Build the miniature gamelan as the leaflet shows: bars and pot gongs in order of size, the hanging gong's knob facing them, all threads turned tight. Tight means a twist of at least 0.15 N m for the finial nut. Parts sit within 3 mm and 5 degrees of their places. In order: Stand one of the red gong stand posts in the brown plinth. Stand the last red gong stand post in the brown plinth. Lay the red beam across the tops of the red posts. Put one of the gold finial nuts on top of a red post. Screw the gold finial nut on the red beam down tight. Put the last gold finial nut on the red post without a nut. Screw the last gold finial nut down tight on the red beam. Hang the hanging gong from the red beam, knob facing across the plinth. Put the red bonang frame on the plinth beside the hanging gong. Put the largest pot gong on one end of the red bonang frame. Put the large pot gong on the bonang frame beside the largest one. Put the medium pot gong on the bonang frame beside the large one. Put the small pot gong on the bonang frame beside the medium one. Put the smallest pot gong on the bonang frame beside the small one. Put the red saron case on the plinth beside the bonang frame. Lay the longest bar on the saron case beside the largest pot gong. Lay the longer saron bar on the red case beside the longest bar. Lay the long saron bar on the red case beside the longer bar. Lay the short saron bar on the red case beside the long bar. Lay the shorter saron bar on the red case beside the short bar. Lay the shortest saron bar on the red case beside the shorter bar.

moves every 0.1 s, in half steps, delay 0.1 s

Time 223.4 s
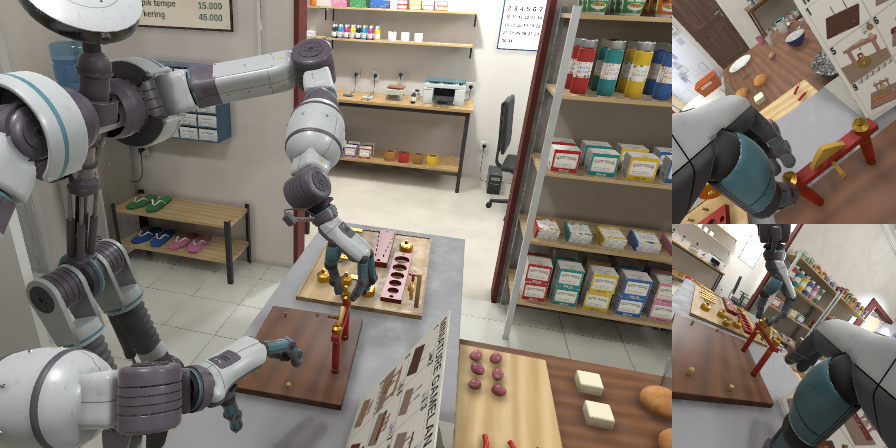C524 R476656415532588535559452565119t521486652i530630654m506630654e339637397 L515648491499600498401499515019t522461653i533423655m509422654e490538598

L498502495504392500500e503520390
L499504497504392500500
L499500497504390500500e497534400
L498502499504390501500
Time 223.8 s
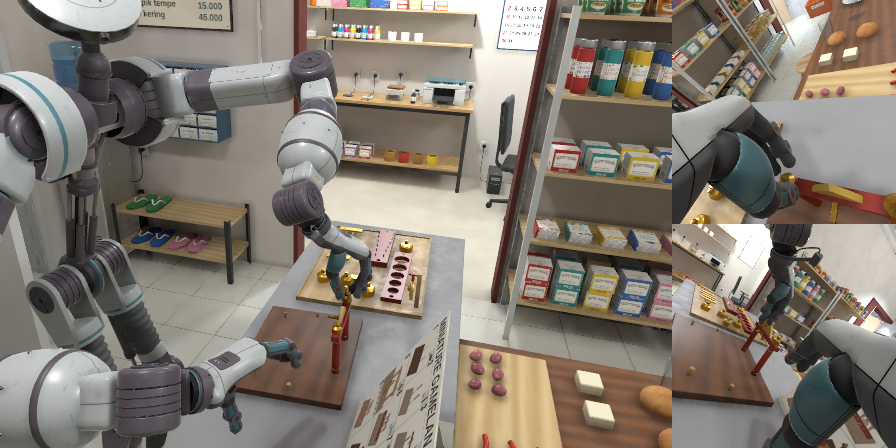C524 R476656415532588535559452565119t521486652i530630654m506630654e339637397 L515648491500600498415498447019t522461653i533423655m509422654e490543583

L499502497504392501500e493536418
L499504497503392503500e489532427
L499498497503416503500
L499498497503460503500
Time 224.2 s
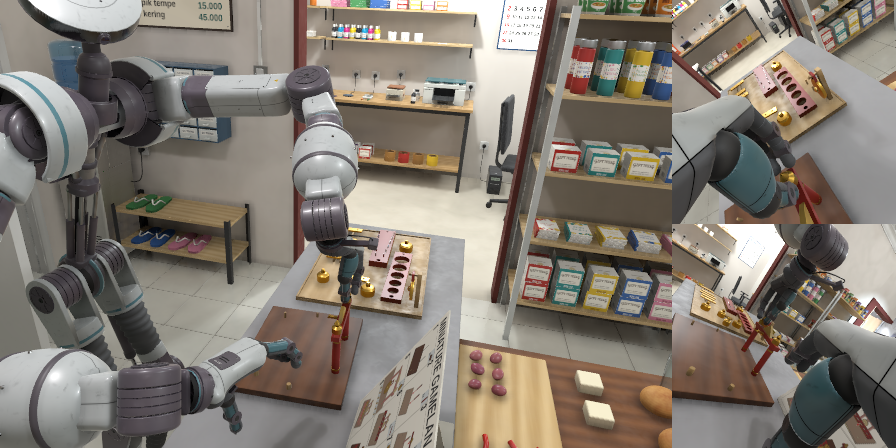C524 R476656415532588535559452565119t521486652i530630654m506630654e339637397 L515648490500600498479498402019t522461653i533423655m509422654e489551567

hold
hold
L500498500500500500500
L500502500t500497500i500504500m500503500
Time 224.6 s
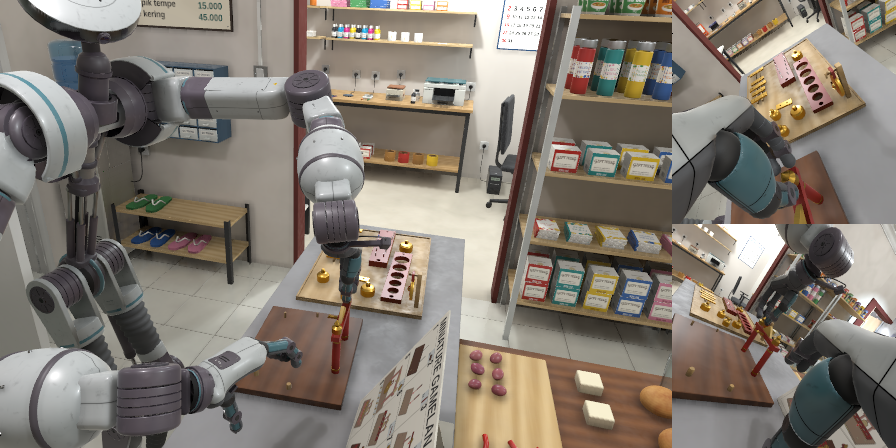C524 R476656415532588535559452565119t521486652i530630654m506630654e339637397 L515648490499600499488499401019t522461653i533423655m509422654e489553565

Lt500495500i500505500m500505500
Li500505500
Lt499496500i500505500m500505500
Lt499500500i500501500m501500500
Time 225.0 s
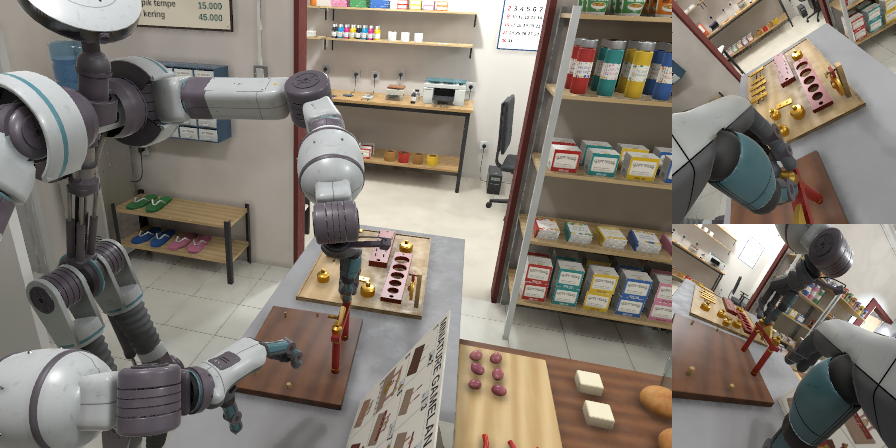C524 R476656415532588535559452565119t521486652i530630654m506630654e339637397 L515649490499600499488499401009t522456653i533428655m509427655e489553565

Lt500496499i500502499m500502499
Lt501491497i499503498m500504497
Lt501495498i500502499m500503498
L500504500500508500500t501494498i500502499m500505498
L500510500500522500500t501492498i500504499m499507498
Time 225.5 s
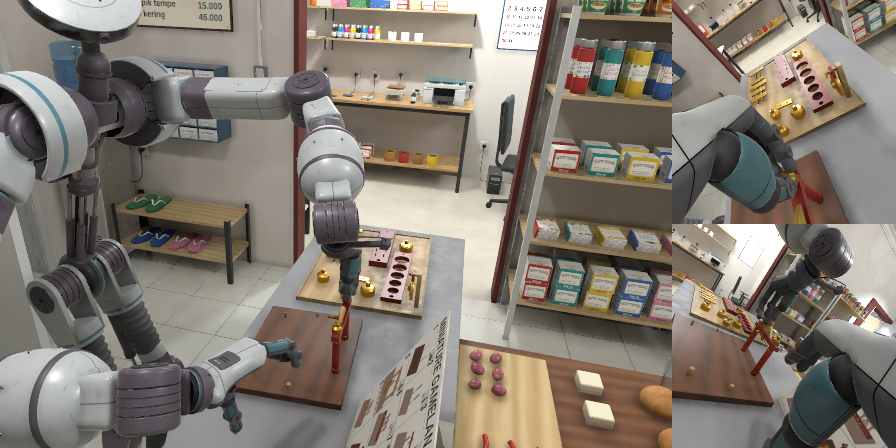C524 R476656415532588535559452565119t521486652i530630654m506630654e339637397 L515649490499600500486499401006t522455652i533431654m509426654e489553565

L499514502500548500500t501488497i499505499m499508498e501480513
L499512502500580500500t501486496i499505499m499509497e503464531
L499510502500600500500t501485495i499505498m500509496
L499512502500606500500t501484495i499506498m500510496e512488580
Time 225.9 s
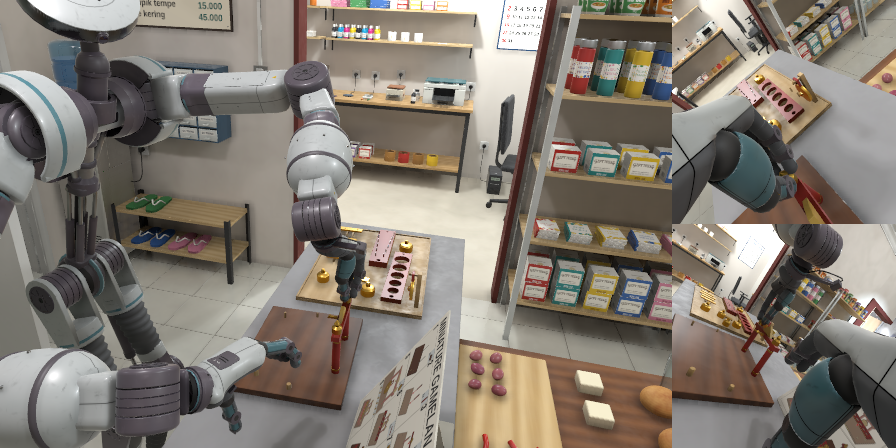C524 R475656415532588535559452565119t521486652i530630654m506630654e339637397 L514649490499600500446500416004t522454652i533432654m508427655e489549568

L499510502497606501500t500486495i499505498m500509496
L501510503497606501500t500487496i499503499m500508497
L501510503497606501500t501488496e501478599
L501510503497606501500t501488496m500507497e498480602
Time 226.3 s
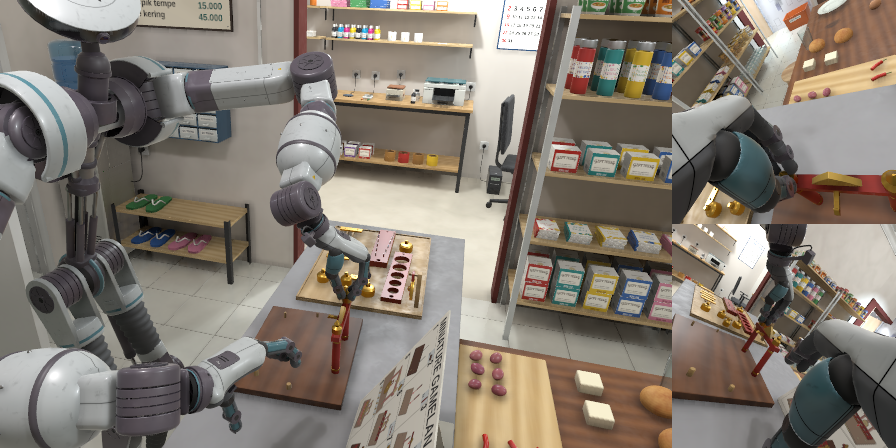C524 R476656415533588535559452565119t521486652i530630654m506630654e339638397 L514649491500600501402500479003t522454653i533433653m509428655e491544585

L501512503497606501500t501489496e494486600
L500512504499606502500m500506497e492490593
L500512504499600502500t501489497e489486573
L501512503497586503500e490478543
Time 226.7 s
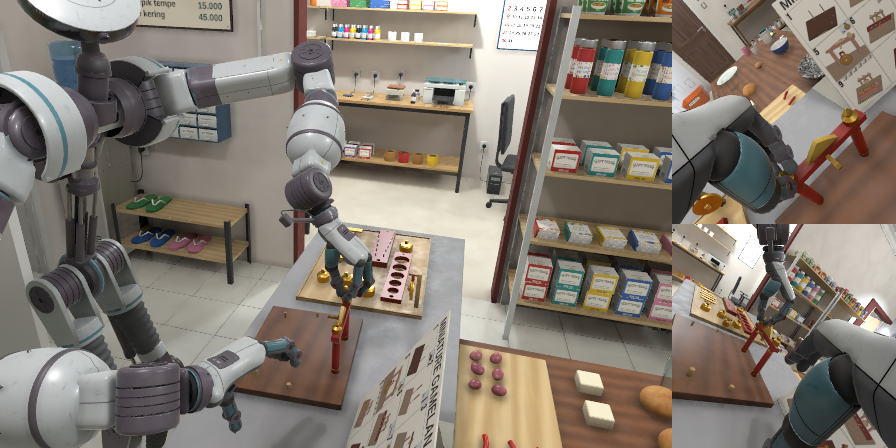C524 R475656415532588535559452565119t521486652i530630654m506630654e339638397 L514649491500600501421499561004t522454652i533433653m509427654e489538608

L501512503499574504500t501487496i499504499m500508497e489462511
L501512503499560502500e490454486
L501512503499544502500e492456471
L501512503499532502500e491458462
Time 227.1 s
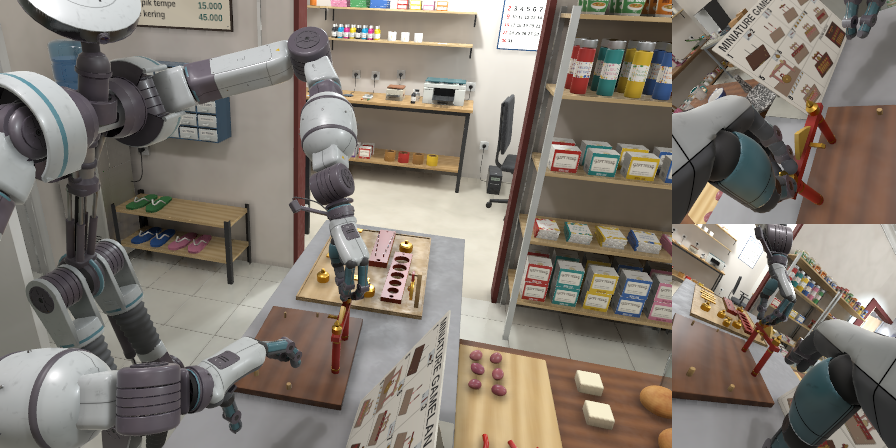C524 R476656415532588535559452565119t521486652i530630654m506630654e339638397 L514649491500600500453500588004t522454652i533433654m509427655e487531608

L501512503501526503500t500489497i499503499m500507497e494474470
L502512501502526501500e504512500
L502512501502526501500
L502512501501526503500t500490497i499502499
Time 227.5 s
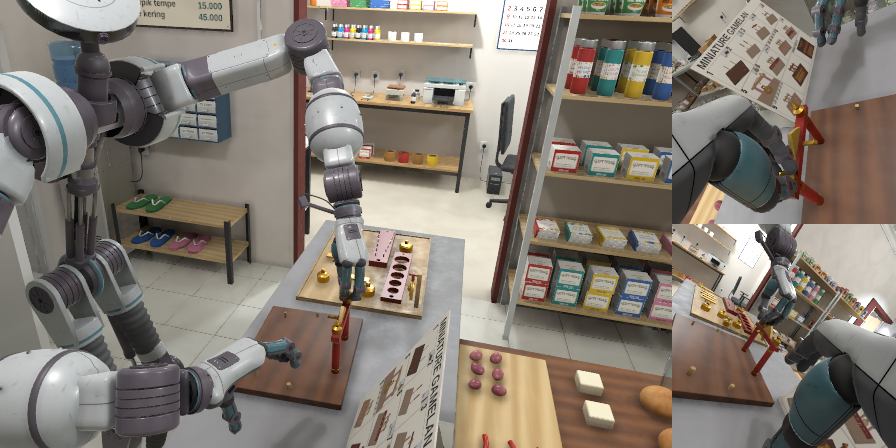C524 R475656415532588535559452565119t521486652i530630654m506630654e339637397 L514649491500600500472500596004t522454653i533433654m509427654e486526604

L502512501499528502500m499506498e515600557
L502512501499534502500e512610552
L502512501501544503500t500491497e510610536
L502514501501550503500m500505498e508602518
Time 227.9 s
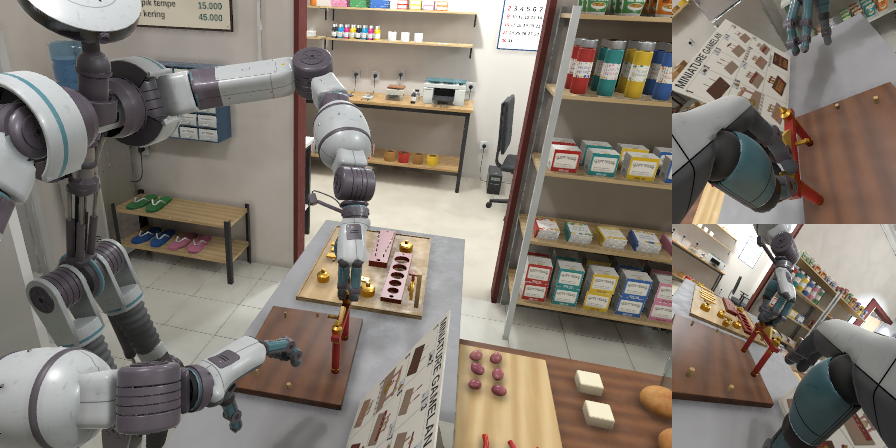C524 R476656415532588535559452565119t521486652i530630654m506630654e339637397 L514649491500600500495500600004t523454653i533432654m508428654e489544615

L502514501499554502500e506586500
L502514501499562502500t500490497e508578479
L502514501502576501500t499489497e509570454
L502514501502588501500i500504499m500506498e511558427
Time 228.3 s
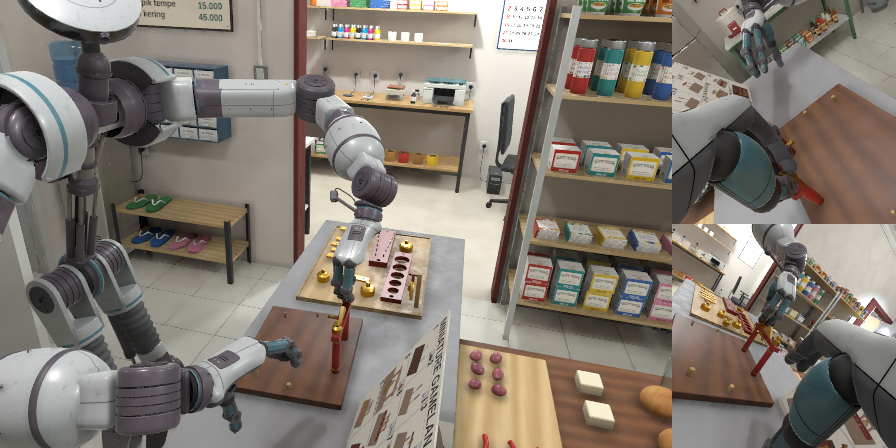C524 R476656415532588535559452565119t521486652i530630654m506630654e339637397 L515649491500600499538501592004t523454653i533432654m508428654e490562616

L503514499504598501500m500507497e510544401
L501514498504604501500e508530383
L501514498504606501500t499491497i499503499m500506497e505518375
L501514498504606501500t499492497i499502499e498508375
